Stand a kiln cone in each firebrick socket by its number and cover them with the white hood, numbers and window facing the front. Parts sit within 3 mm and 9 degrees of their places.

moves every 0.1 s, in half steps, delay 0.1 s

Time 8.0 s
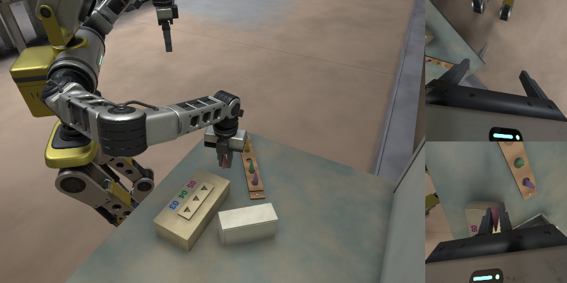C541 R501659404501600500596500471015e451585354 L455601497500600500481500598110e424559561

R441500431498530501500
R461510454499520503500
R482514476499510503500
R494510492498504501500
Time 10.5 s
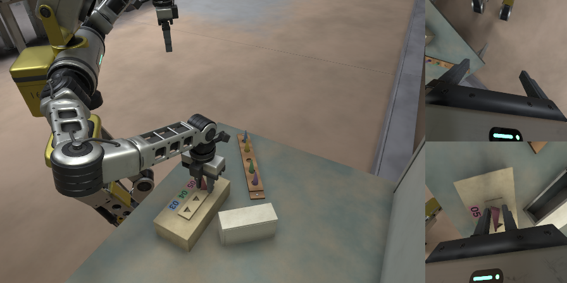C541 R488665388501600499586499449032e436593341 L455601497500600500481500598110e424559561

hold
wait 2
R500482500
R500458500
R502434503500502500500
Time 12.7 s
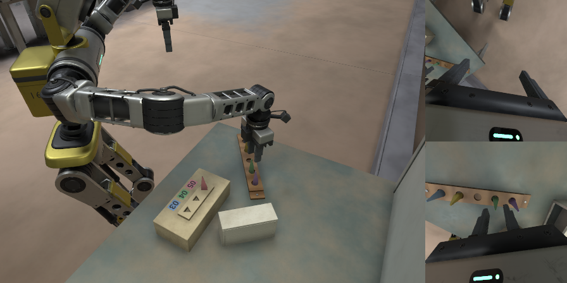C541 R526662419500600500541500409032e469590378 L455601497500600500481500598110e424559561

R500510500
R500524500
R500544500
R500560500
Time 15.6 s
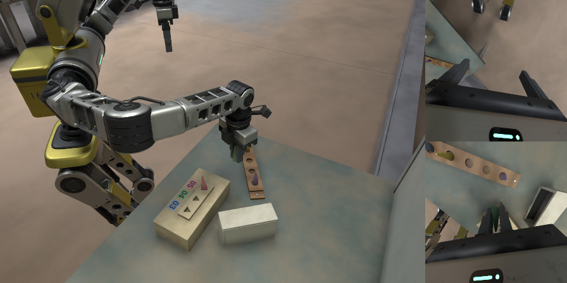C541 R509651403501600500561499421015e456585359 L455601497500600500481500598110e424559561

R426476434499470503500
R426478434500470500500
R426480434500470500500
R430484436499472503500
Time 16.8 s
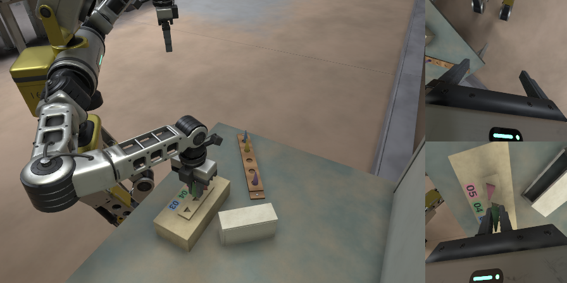C541 R482660379500600500586500450015e424597336 L455601497500600500481500598110e424559561

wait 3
R500502500
R500506500
R500512500500502500500
R501516502
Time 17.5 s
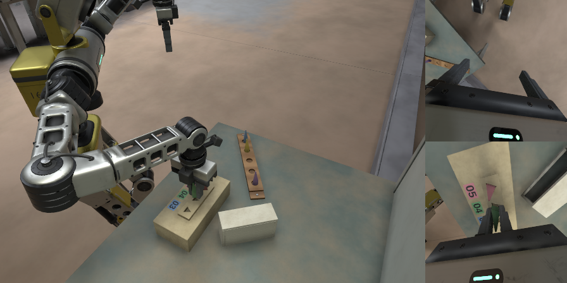C541 R482660379500600500586500450015e424597336 L455601497500600500481500598110e424559561

R501518502499500498500
R500516500
R500512500
R500508500
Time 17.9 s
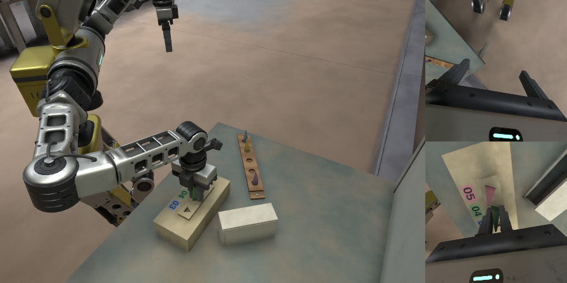C541 R482664379501600499586499449015e425598337 L455601497500600500481500598110e424559561

hold
hold
R500500500500500500517
hold
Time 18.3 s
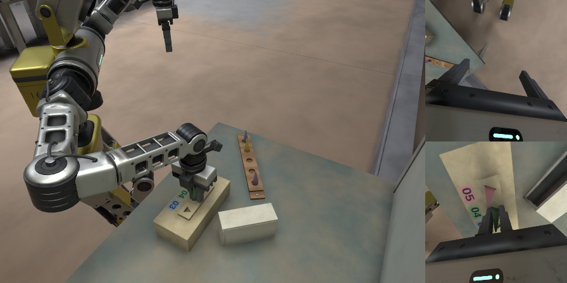C541 R482665379501600499586499449015e425598337 L455601497500600500481500598110e424559561

hold
hold
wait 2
R500484500
R500464500
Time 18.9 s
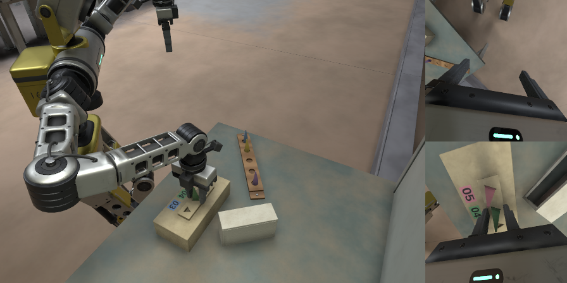C541 R482665379501600499586499449032e425598337 L455601497500600500481500598110e424559561

R501438502
R504422507
R512438525499496503500
R525464548499492503500
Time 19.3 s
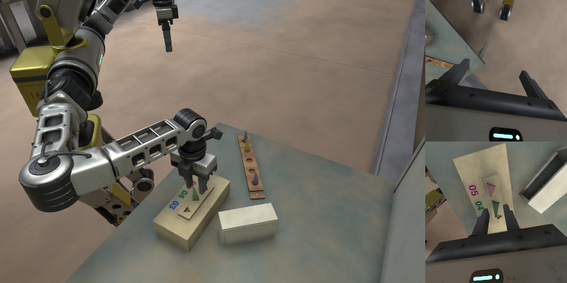C541 R482653380501600499586499449032e425597336 L455601497500600500481500598110e424559561

R538492571500488500500
R544510583500486500500
R545518588500486500500e584466557
R546518590502486499500
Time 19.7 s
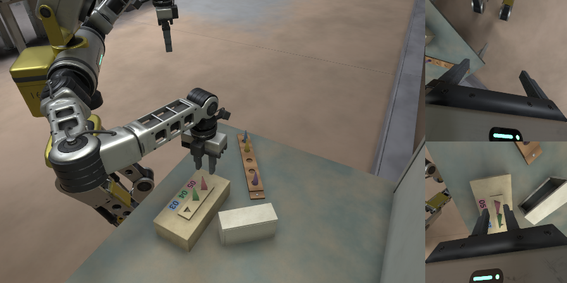C541 R490649394500600499590500456032e439590344 L455601497500600500481500598110e424559561

R548518588502486499500
R548518588502486499500
R548518588502484499500
R546518590502484499500
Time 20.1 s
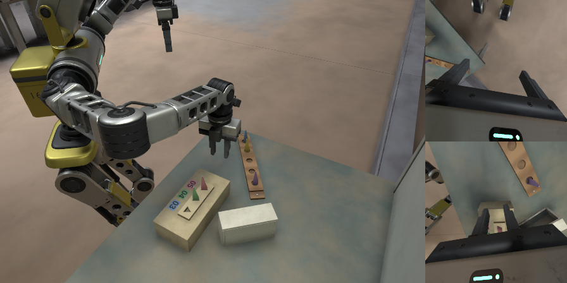C541 R500653414500600499594500466032e456586358 L455601497500600500481500598110e424559561

R546518590500486500500
R548518588500486500500e549506590
R548518588502484499500e542506595
R548518588502486499500e535516595
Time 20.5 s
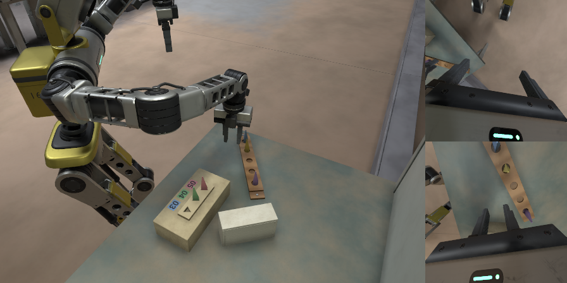C541 R511657433499600499597501477032e469587377 L455601497500600500481500598110e424559561

R547518587501486497500
R543518582501486497500
R534514561502490499500
R523508538500494500500
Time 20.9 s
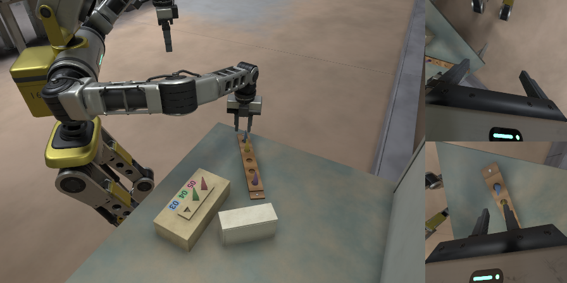C541 R521661453500600500599500488032e475591399 L455601497500600500481500598110e424559561

R511502517
hold
hold
hold
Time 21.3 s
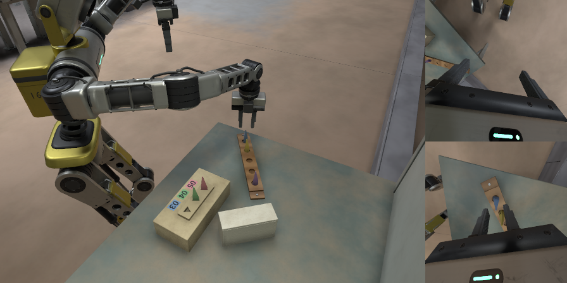C541 R523662458499600500600501491032e476593406 L455601497500600500481500598110e424559561

hold
R502512499
R502526499
R500544500
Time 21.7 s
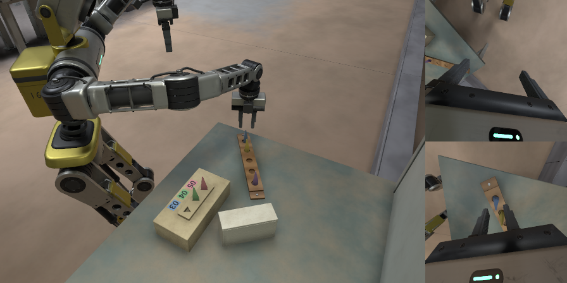C541 R524663458500600500600500491032e476594406 L455601497500600500481500598110e424559561

R500558500
R500560500
R500548500
R500530500
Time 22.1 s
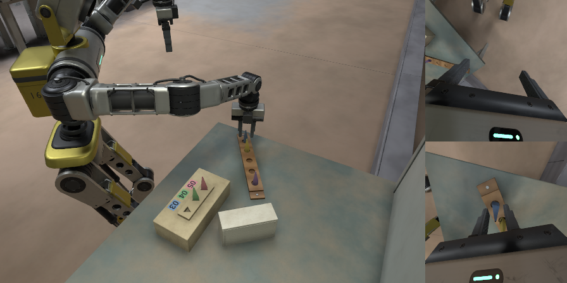C541 R524674458499600500600501491032e476600408 L455601497500600500481500598110e424559561

R500514500
R500506500
hold
hold
